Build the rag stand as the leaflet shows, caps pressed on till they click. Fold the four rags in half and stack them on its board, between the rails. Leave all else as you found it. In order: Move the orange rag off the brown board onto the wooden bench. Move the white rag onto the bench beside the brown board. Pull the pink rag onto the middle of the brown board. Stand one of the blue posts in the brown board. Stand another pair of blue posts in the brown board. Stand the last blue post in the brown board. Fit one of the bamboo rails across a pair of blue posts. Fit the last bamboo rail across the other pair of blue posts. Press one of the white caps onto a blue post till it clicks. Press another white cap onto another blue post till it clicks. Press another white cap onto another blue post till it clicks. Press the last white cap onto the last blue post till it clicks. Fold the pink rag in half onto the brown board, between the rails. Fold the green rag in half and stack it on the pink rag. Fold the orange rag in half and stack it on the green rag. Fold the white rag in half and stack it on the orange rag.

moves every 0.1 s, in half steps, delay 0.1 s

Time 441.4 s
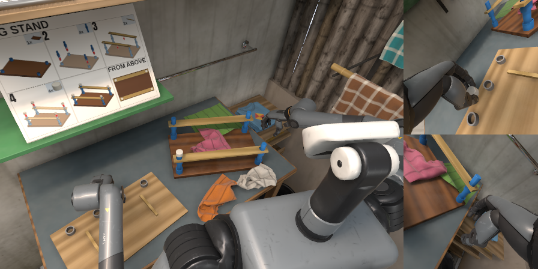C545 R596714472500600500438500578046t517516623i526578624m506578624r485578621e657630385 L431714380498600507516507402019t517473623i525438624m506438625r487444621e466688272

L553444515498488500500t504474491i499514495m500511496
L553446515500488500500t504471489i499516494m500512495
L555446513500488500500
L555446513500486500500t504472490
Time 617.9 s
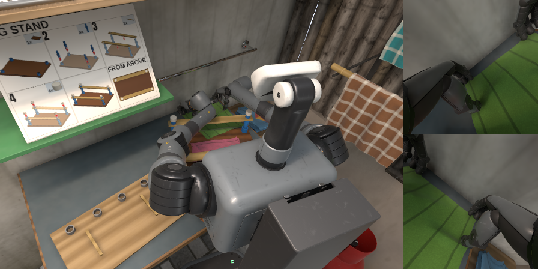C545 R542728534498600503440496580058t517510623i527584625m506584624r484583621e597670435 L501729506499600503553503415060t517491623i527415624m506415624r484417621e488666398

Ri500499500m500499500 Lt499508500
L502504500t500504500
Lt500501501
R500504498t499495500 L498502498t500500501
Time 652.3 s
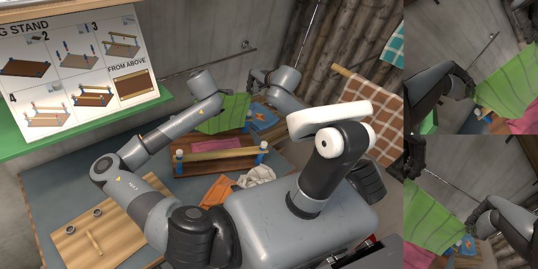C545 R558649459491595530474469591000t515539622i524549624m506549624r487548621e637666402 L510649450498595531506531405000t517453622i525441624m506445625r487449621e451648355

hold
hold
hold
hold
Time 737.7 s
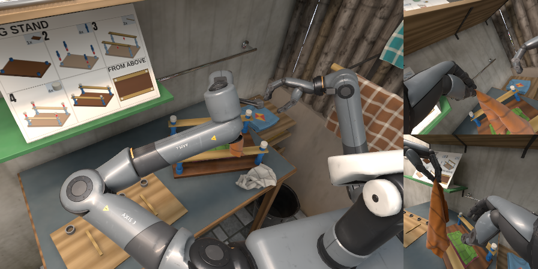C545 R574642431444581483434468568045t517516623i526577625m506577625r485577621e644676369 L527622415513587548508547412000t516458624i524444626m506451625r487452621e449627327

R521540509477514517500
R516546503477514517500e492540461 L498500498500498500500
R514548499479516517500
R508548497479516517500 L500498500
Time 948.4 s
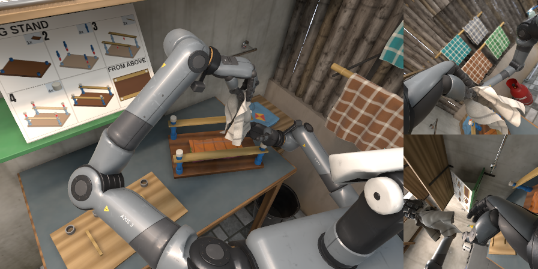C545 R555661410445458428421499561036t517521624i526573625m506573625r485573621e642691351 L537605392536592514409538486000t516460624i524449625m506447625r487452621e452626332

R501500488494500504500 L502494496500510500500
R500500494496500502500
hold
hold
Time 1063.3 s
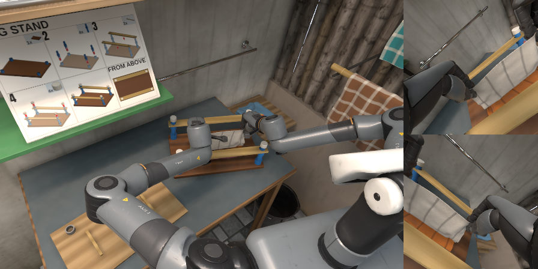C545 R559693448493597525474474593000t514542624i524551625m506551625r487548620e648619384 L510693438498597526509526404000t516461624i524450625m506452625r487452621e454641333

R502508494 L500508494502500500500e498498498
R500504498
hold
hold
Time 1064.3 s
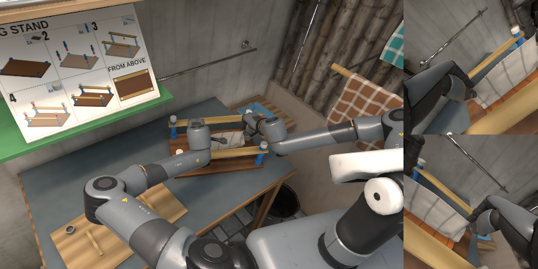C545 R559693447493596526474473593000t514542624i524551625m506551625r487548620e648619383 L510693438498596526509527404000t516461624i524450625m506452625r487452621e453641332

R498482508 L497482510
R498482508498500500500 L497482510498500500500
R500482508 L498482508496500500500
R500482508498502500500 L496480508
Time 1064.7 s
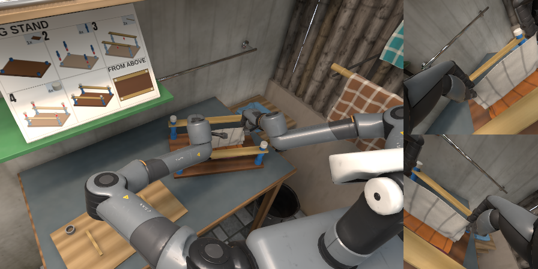C545 R558689449493597524474475593000t514542624i524551625m506551625r487548620e648617383 L510690440498597525509525404000t516461624i524450625m506452625r487452621e454639334

R500482508496502500500 L498482508498498500500
R498482508 L498484508496498500500
R498482508498500500500 L498482508
R500482506498500500500 L498482508498500500500
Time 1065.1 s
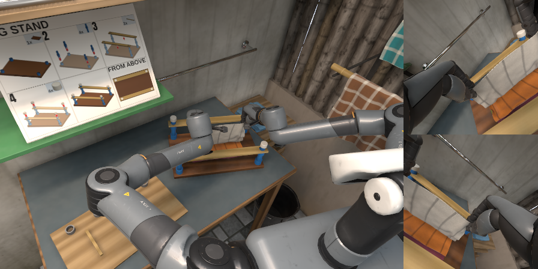C545 R558686451494597522475477594000t514542624i524551625m506551625r487548620e647615383 L509686441498597522510522403000t516461624i524450625m506452625r487452621e455636335

R500482506496500500500 L498482508496500500500
R498482506 L500480508
R498482506498500498500e492482500 L500482506498500500500
R500486504498500498500 L500486504498500500500
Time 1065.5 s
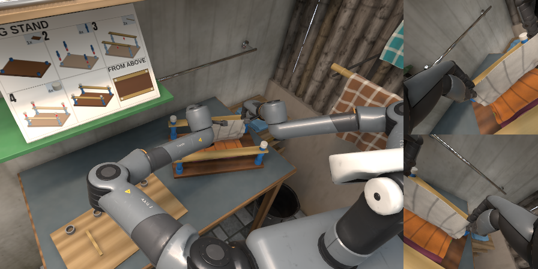C545 R558682452494598520475479595000t514542624i524551625m506551625r487548620e647613383 L509682443498598520510520403000t516461624i524450625m506452625r487452621e456634337

R500488504 L500488504498500500500
R500492502498500500500 L500492502
hold
hold
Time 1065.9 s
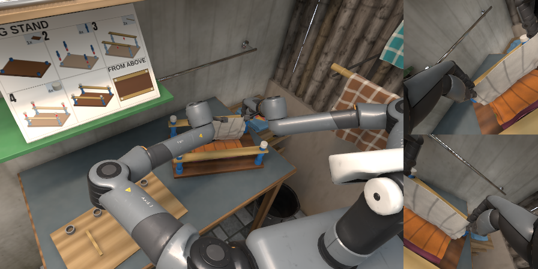C545 R558680453495598519475481595000t514542624i524551625m506551625r487548620e646611383 L509680444498598519510519402000t516461624i524450625m506452625r487452621e456632337

R500500500
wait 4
R500498498 L500498498
hold
R500494496 L500494496
R500494494 L500494494
R500494492 L500494492
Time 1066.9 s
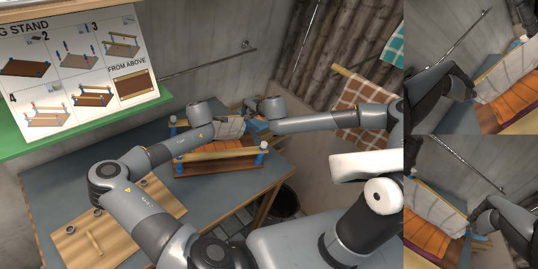C545 R558679452495598519475480595000t514542624i524551625m506551625r487548620e646610383 L508679443498598519510519402000t516461624i524450625m506452625r487452621e456632337

R500494494 L499494492
R500494494 L498494494
R502496496 L500496496
R502496496 L500496496
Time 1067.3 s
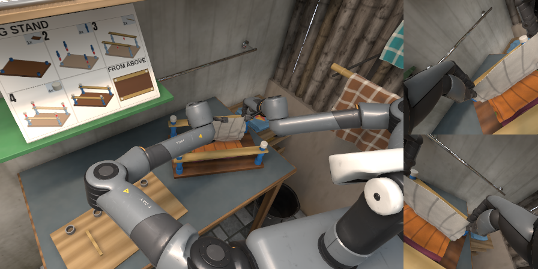C545 R558678451495598519475480595000t514542624i524551625m506551625r487548620e647610382 L508678442498598519510519402000t516461624i524450625m506452625r487452621e455632336

hold
hold
hold
hold
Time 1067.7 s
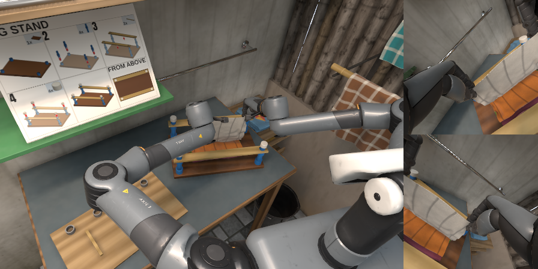C545 R558677451495598519475480595000t514542624i524551625m506551625r487548620e647610382 L508678441498598519510519402000t516461624i524450625m506452625r487452621e455631336

hold
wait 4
R500504500 L502504498
R502508498 L502508498
R502514498502498500500 L504514498502500500500e500500500
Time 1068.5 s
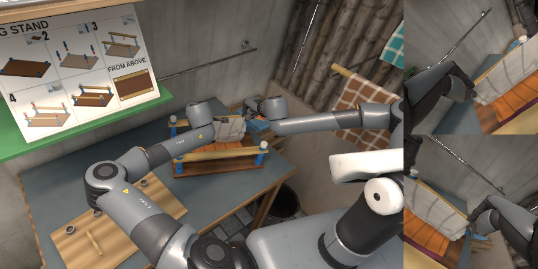C545 R558678451495598519475481595000t514542624i524551625m506551625r487548620e647610382 L509678441498598519510519402000t516461624i524450625m506452625r487452621e455632336

R502518498 L504518498
R504522496502500500500 L504520496502500500500
R502522496504500500500 L504522496502500500500
R502522496 L502522494504500500500
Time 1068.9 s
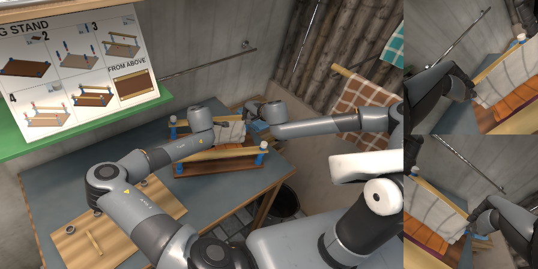C545 R559682450495598520475479594000t514542624i524551625m506551625r487548620e647612382 L510682441498598520510521403000t516461624i524450625m506452625r487452621e455633336

R502520494502498500500 L502520494504502500500
R502520494504498502500 L502520494
R502518494e504506500 L502518494502500500500
R502520492502500500500 L502520492504500500500
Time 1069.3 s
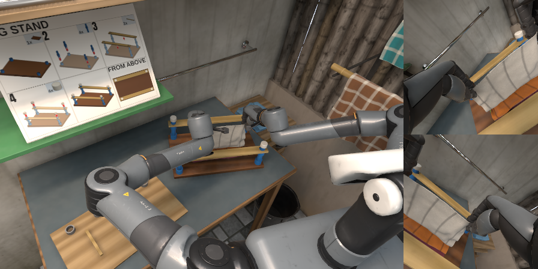C545 R559687449494597523474476594000t514542624i524551625m506551625r487548620e648615383 L510687440498597523509523403000t516461624i524450625m506452625r487452621e455636335

R500518492504500500500 L503520490504502500500
R500520492 L500520492
R502520492502498502500 L500518492504502500500
R502518492504498502500 L502516492
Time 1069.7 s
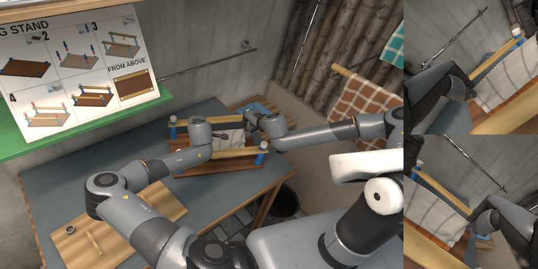C545 R559691448493597525474475593000t514542624i524551625m506551625r487548620e648617383 L510691438498597525509525404000t516461624i524450625m506452625r487452621e454639334

R502514494 L500514492502500500500
R500510494 L500512496502500500500
R500508496 L500508498
L500504498
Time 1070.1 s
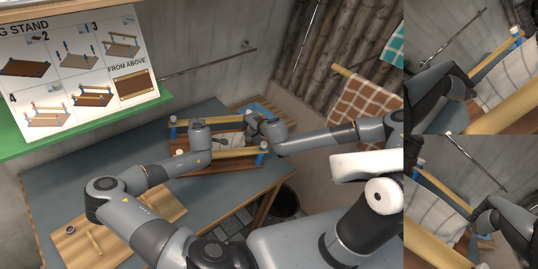C545 R560694446493596526474473593000t514542624i524551625m506551625r487548620e649620383 L511694437498596527508527404000t516461624i524450625m506452625r487452621e454641332

hold
hold
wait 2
R502504498504498500500 L500504498502500500500
R502510498 L500510498504500500500
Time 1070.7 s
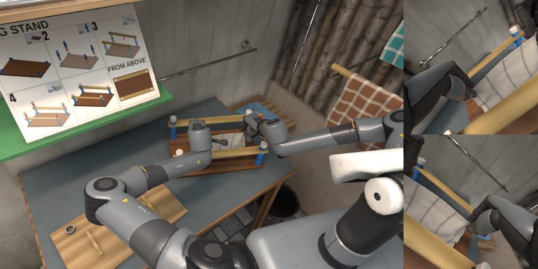C545 R560694446493596526474473593000t514542624i524551625m506551625r487548620e649620383 L511694437498596527508527404000t516461624i524450625m506452625r487452621e454641332

R502516498504500500500 L502516498504500500500
R502518502504502502500 L502518502504500500500
R500520506 L500520506
R497518510498502500500 L500520508498498500500
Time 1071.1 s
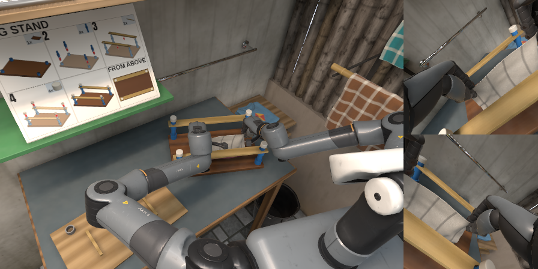C545 R560697446492595529474470592000t514542624i524551625m506551625r487548620e650623383 L511697437498596530508530405000t516461624i524450625m506452625r487452621e454644332

R497518510e486502507 L499520510
R499518512498500498500 L497518512498498500500
R497516512498500500500 L497516512498498500500
R497516514496502500500 L497516514496498500500
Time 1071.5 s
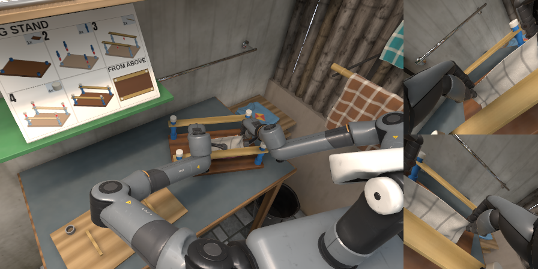C545 R560701448493596528474471592000t514542624i524551625m506551625r487548620e647624384 L511701439497596528510528405000t516461624i524450625m506452625r487452621e456646333

R497516514 L497516514
R497516514 L497514514e509500511
R499514514498500500500 L497514514498500500500
R497514514 L497512516
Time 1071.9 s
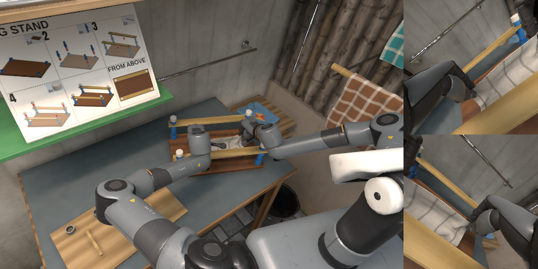C545 R559705452493596526475473593000t514542624i524551625m506551625r487548620e645626386 L510705442497596526511526404000t516461624i524450625m506452625r487452621e458647336

R497514516498500500500 L497516516498498500500
R497514516 L497516516498498500500
R497514516498498500500 L497514516498500500500
R497514516498500498500 L497514514498500500500
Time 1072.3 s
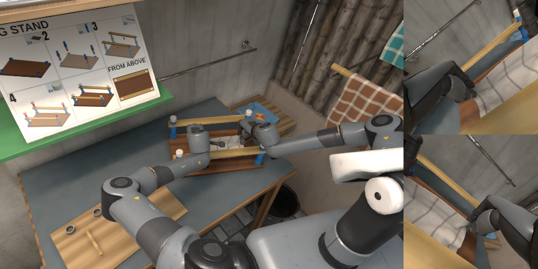C545 R558708455493597524475475593000t514542624i524551625m506551625r487548620e642628387 L509708445497597524512525404000t516461624i524450625m506452625r487452621e460648338

R497514514498500498500 L497514514
R497514514498500500500 L497514516498500500500
R499512516498500500500 L497512516
R497512516498500500500 L497512516498500500500
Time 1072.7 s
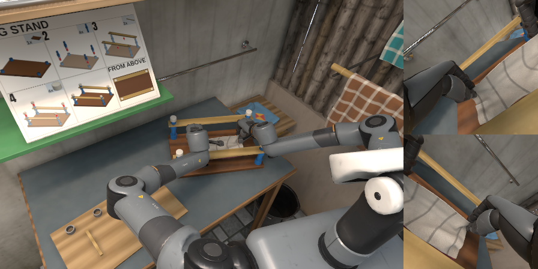C545 R558711458494597523474477594000t514542624i524551625m506551625r487548620e640630388 L509712449497597523512523403000t516461624i524450625m506452625r487452621e463650340

R497512514498500500500 L497512514
R497510514 L497508514498500500500
R497506510 L497506510
R500504506 L498504506
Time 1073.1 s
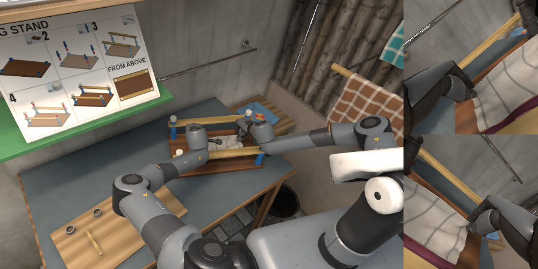C545 R557714462495598521474478594000t514542624i524551625m506551625r487548620e637632388 L508714452498598521512521403000t516461624i524450625m506452625r487452621e466651342

R500502502500500500500 L500502502
R500500500
L500500500
hold
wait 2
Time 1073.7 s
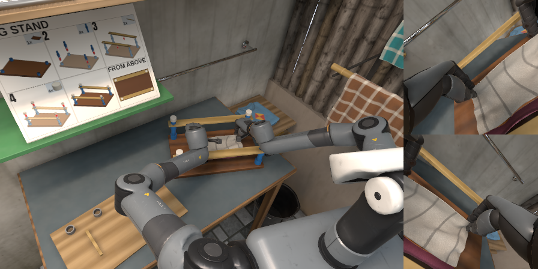C545 R557715462495598521474478594000t514542624i524551625m506551625r487548620e636633388 L508715453497598521512521403000t516461624i524450625m506452625r487452621e467651343

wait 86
R500502502498500500500 L500500502
R500502504 L500502504
R500504506 L500504506
R498504506e490496503 L500504506
R498504506e490496503 L500504506
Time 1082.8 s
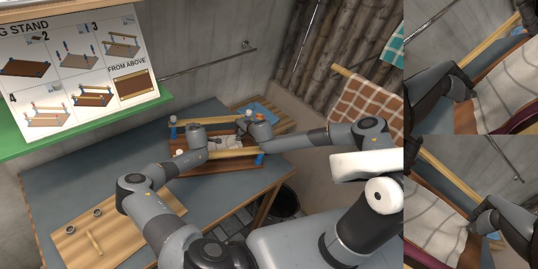C545 R557715463495598520475479594000t514542624i524551625m506551625r487548620e636633389 L508716453497598521512521403000t516461624i524450625m506452625r487452621e467651343

R498502506e492502503 L498502506
R500504504e498504500 L498502506
R502502502
hold
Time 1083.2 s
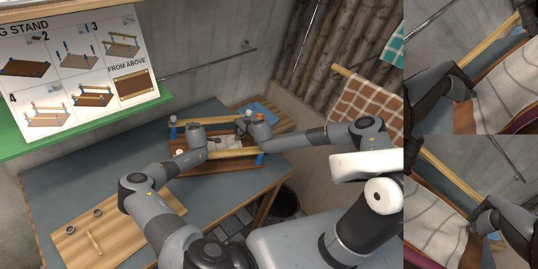C545 R557716464495598520474479594000t514542624i524551625m506551625r487548620e634633389 L507716455497598521512521403000t516461624i524450625m506452625r487452621e468652344

R500500500 L500500500
hold
R500500500
hold
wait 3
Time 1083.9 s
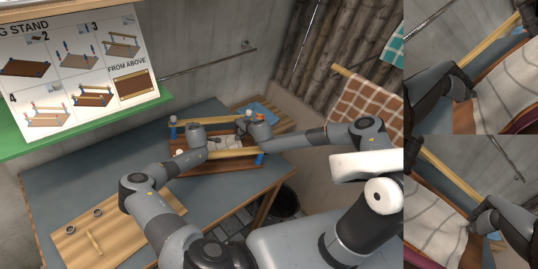C545 R557717465495598520474479594000t514542624i524551625m506551625r487548620e634633389 L508716455497598521512521403000t516461624i524450625m506452625r487452621e469652344

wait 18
Rm500490495 Lt505468485m500509495
Rt505521491i499488495m500495497r500504501 Lt503477490i499512495m500504497r500496500
Rt503503497i500502499m500505498r499507500 Lt501494496i500498499m500492499r499493500
Rt503490500i501511500m500511500r499511500 Lt500507499i501488500m500487501r499489500
Rt503487501i501512500m500511500 Lt500510500i501492499m500486501r499493500
Rt502487501i501512499m500508500r499509500 Lt501511501i501488500m500490500r499492500
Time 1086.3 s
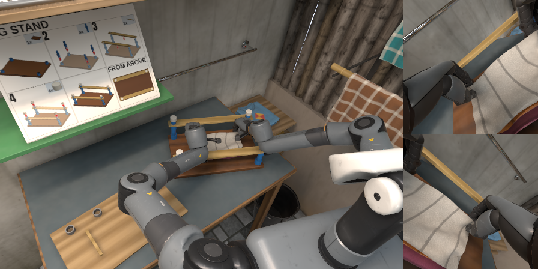C545 R557717465495598520474479594004t516538623i524557625m506559624r487556621e634633389 L508716455497598521512521403004t516463623i524443625m506442625r487443621e469652344

Rt500494500i500505500m500503500 Lt500505500i501494500m500496499r499494500
Rt500499500i500501500 Lt500501500i500497500m500500499
Ri500498500m500499500 Lt500499500m500501500
Li500501500
Ri500499500 Lt500496500r500505500
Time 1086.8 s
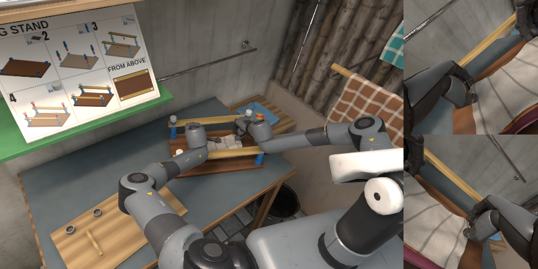C545 R557717465495598520474479594017t517530624i525564625m506564625r486563621e634633389 L508716455497598521512521403017t517470623i525436624m506437624r486436621e469652344

Lt501493498i500503499m500501499
Lt500501500i500501500m500501500r500499500
Lm500500501
Li500499501m500499501
